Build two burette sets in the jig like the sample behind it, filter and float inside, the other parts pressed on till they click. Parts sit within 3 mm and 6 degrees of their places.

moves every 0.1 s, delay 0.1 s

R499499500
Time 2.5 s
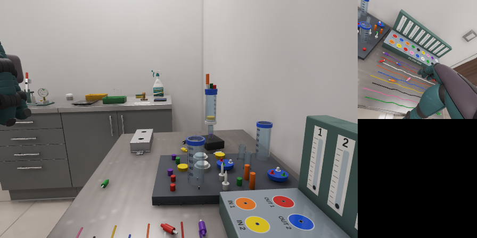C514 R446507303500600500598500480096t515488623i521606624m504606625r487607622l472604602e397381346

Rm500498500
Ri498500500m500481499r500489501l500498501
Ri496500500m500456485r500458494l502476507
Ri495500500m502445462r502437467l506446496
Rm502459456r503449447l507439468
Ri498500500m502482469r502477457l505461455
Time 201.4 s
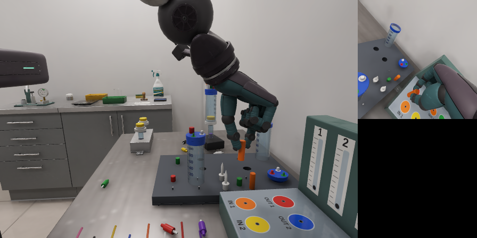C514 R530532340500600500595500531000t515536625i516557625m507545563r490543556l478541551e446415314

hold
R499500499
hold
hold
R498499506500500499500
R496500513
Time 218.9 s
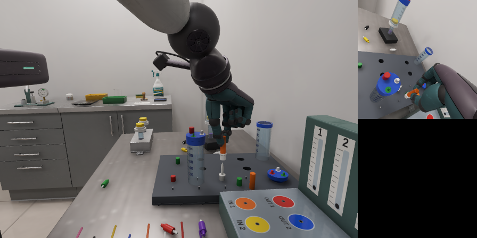C514 R524533357503600504565495576000t515536623i516557625m507544564r490541557l478541552e442436296

R477454518500482500500
R477466519500485500500m500501499r500502499
R479480516500489500500
R484491513
R489497508
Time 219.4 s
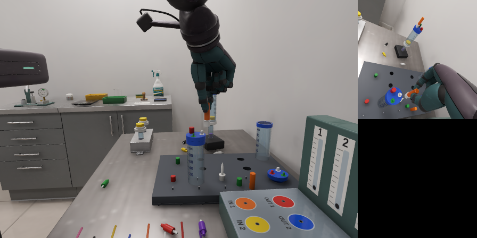C514 R516518364503600504547495588000t515536623i516557625m507545563r490543556l478542551e437430294

R494499504501498500500
hold
hold
hold
hold
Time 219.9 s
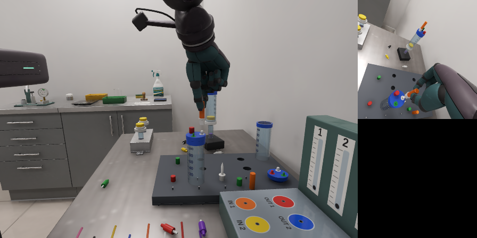C514 R514518365502600505545494589000t515536623i516557625m507545563r490543556l478542551e436430294

R499504500
R499509500
R499511500
R499511500501500500500
R499510500
R499509500
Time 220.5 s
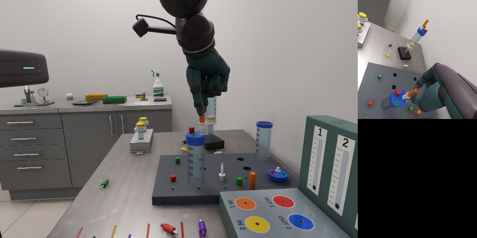C514 R514521365502600505545494589000t515536623i516557625m507545563r490543556l478542551e437432294

hold
R499503500
hold
hold
hold
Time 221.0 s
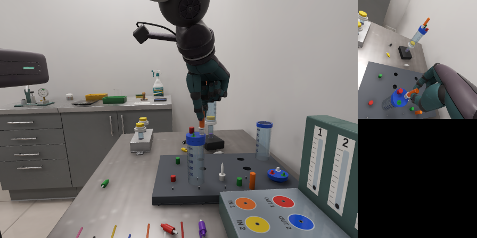C514 R514523365502600506545494589000t515536623i516557625m507545563r490543556l478542551e437433293

hold
Rt501509497i501490497
Rt500503499i500497499
Rt500499500i500501500
Rt500497500i500503500
Rt500496500i500504500
hold
Rt500497500i499503500m500500502r500499502l500499501
Rt500497500i499502500m500498507r500496503l501497503
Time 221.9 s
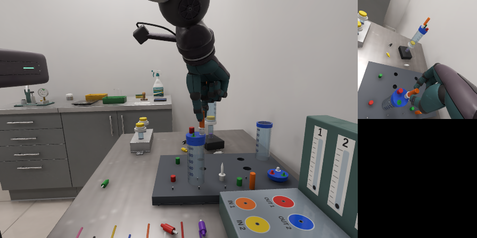C514 R514523365502600506545494589006t515532623i516562625m507545563r490543556l478542551e437434293

R499498500t500497501i499502501m500499505r500499505l500499504
R499495500m500499507r500499504l500499503
R499490500t500493501i500507500m500500505r500500506l501499506
R499485501499500501500t500487500i500513499m500500505r500499505
R501482504r500500504
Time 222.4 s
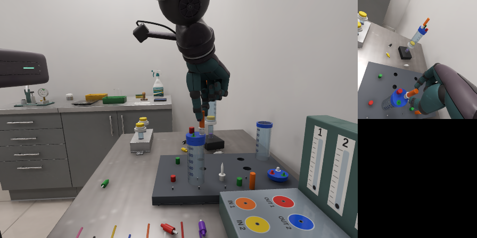C514 R514522365502600506545494589012t515528624i515566626m507544571r490541562l478539556e437433293

R504482509498500502500i500507500r500500502
R506486514497501502500
R508491517496501503500e515489518
R508495518e517493518
R507499516497500502500e515498514
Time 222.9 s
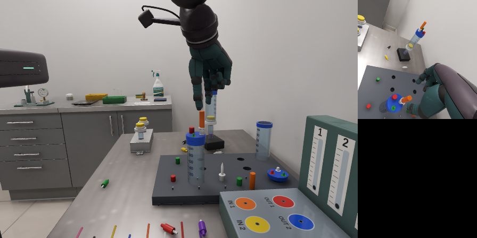C514 R516516368500600503546498589030t515516624i515578625m507544574r490540566l479539559e439427298

R505502511e511500510
R502502506e507501506
Re504501503
R499500501
hold
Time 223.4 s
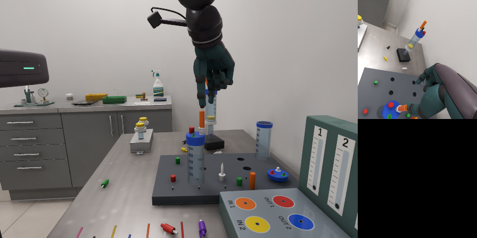C514 R518517373498600500546501589030t515516624i515578625m507544574r490540566l479539559e443427302

hold
hold
R499501500501500499500
R499502500
R499505500
R499506500
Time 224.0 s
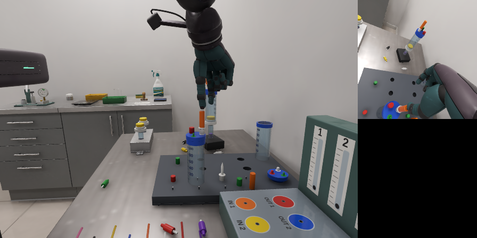C514 R518517373498600501546500589030t515516624i515578625m507544574r490540566l479539559e443427302

hold
hold
hold
R499505500
R499508500
R498511500
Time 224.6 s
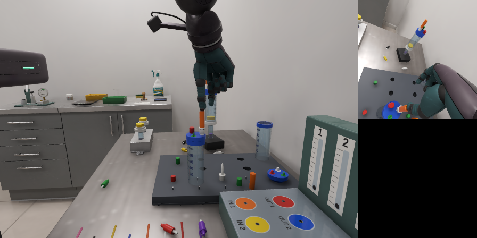C514 R518519373498600501546500589030t515516624i515578625m507544574r490540566l479539559e444428302

R498514499
R498514499t500500501
hold
R498509499
R498506499t500501501
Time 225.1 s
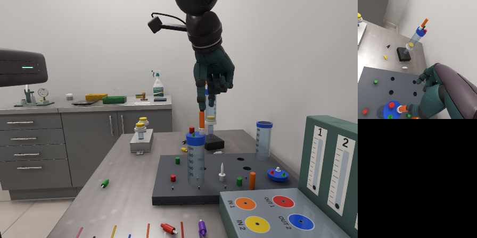C514 R518519373498600499546501589031t515515624i515578625m507544574r490540566l479539559e445428303

R498503499t500502501
R498501499
hold
R498501500
hold
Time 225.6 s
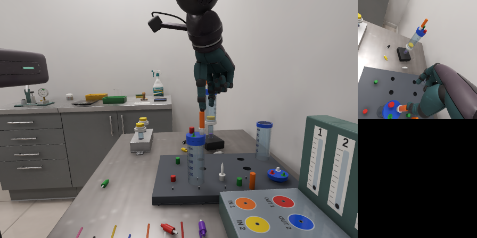C514 R518519373498600500546501589029t515516625i515578625m507544574r490540566l479539559e444427302

hold
R498501500t499501500
R498500500
R499498500
R499496500
R499493500t501500500
R498489500501503500500t501494500i500505500
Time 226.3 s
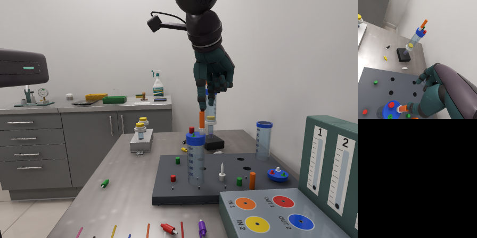C514 R518518373498600501546500589029t514517625i515578625m507544574r490540566l479539559e444428302

R498488500500509500500
R499488500500516500500
R498489500500522500500i500501500
R498490499500524499500
R497491498500525499500
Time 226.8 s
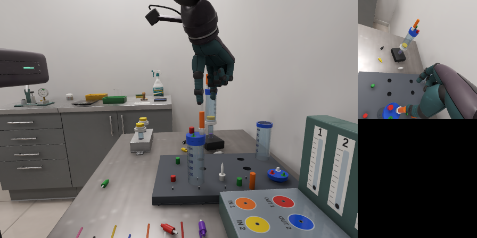C514 R518514373498600501558500582037t515511625i515582625m507544574r490540566l479539559e441420304

R496493497500525499500
R494497496499526500500
R494500495499526500500
R494502494499525500500
R494503494500525499500
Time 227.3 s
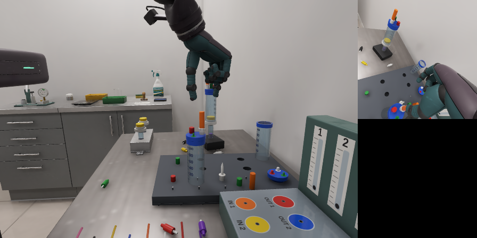C514 R516513372499600501583500556037t515511625i515582625m507544574r490540566l479539559e439402320

R494504494500525499500
R494505494500526499500
R495505494499526499500
R495504495499526499500
R495504495499525499500
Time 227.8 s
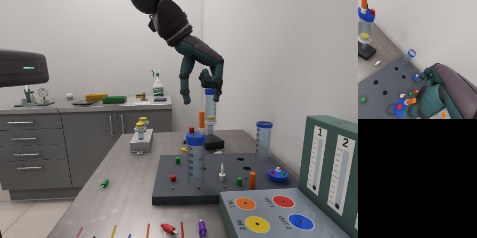C514 R514515370499600502597500524037t515511625i515582625m507544574r490540566l479539559e439391345

R495505494499525499500
R495505494499525499500
R495506494499525499500
R495506495499525500500
R495506495499526500500
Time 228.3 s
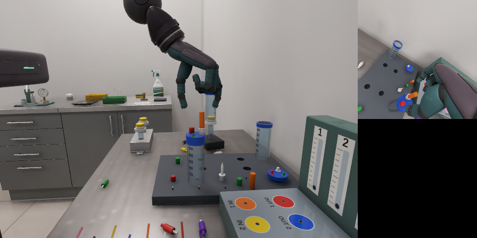C514 R513518368501600501599499489037t515511625i515582625m507544574r490540566l479539559e439391372

R495506495499526500500
R495506495499525499500
R495506495499525499500
R496506496499525499500
R496506496499525499500
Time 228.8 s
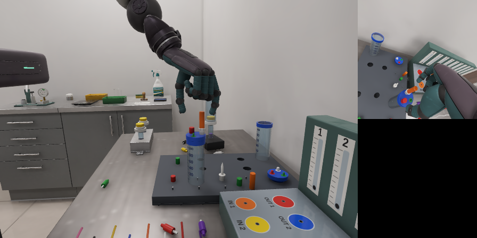C514 R511521366501600500589499455037t515511625i515582625m507544574r490540566l479539559e436399398

R497507497499524500500
R497509498499520500500
R498513498499515500500
R498521498
R498528498
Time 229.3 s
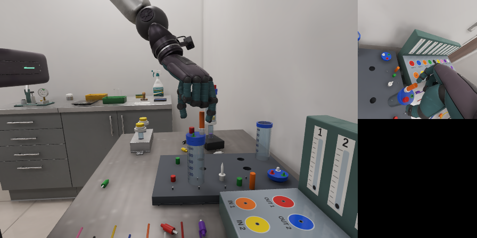C514 R510524365501600499571499430037t515511625i515582625m507544574r490540566l479539559e432415419

R498529499
R499525499
R499516499
hold
hold
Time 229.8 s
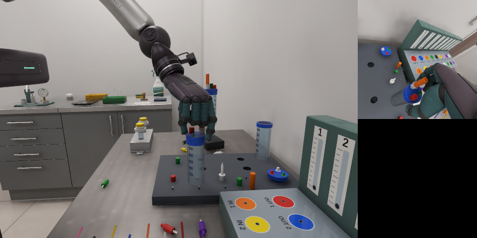C514 R510535365501600499569498427037t515511625i515582625m507544574r490540566l479539559e436423421

hold
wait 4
R498499498
hold
hold
hold
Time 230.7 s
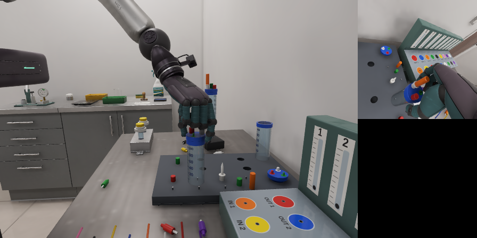C514 R510535365501600499569498427037t515511625i515582625m507544574r490540566l479539559e436423421

hold
Rt500505499i500495500r500500499
R499500500t500502500i500498500r500500501
Rt500506500i500494500r500500499
Ri500495500r500500501
Ri500495500
R499499499t500504500i500495500
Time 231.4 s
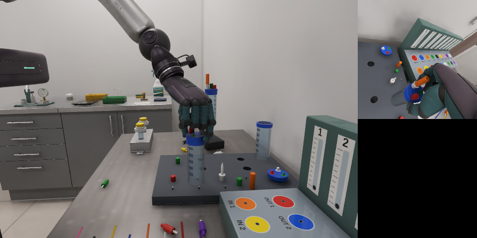C514 R510535365501600499569498427029t515517625i515576625m507544574r490540566l479539559e437423421

Rt500502500i500497500
Rt500508499i501492499m500500499r500500498l500501499
Rt501514497i502486497m500500497r500500497l500500497
Rt501516497i502485497r500500497l501500497
Rt501517496i502483496m500500497r500500497l501500497e501497497
Rt501517497m500500497r500500497e503493493
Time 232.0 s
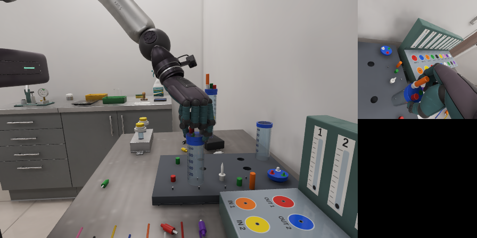C514 R510535365501600499569498427025t515519624i515574625m507544571r490540564l479539557e437423421

Rm500500497r500500497l500500498e504490490
Rm500500497r500500497l500500498e505490489
Re504490490
Rm500500497r500501497l500501498e504491490
Re504492490
